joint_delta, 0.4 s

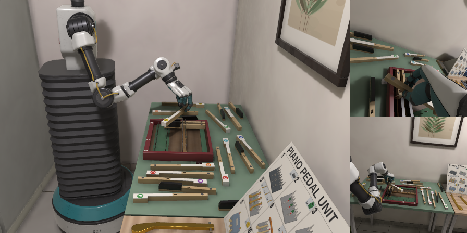R joints 12 22 111 -4 -91 45, 473 -394 109, 6 0 -100, 72 -69 5, 8, tips 15 35 124, 24 57 126, 6 58 125, -10 42 56, -22 41 51. Torso joints 354. Base. Camera 176 -1667 665, 18 89 -42, 98 -19 2

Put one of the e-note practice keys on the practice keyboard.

R622431316293388750492t502516494i499492497m500493497r500500500l500500500 B500500500
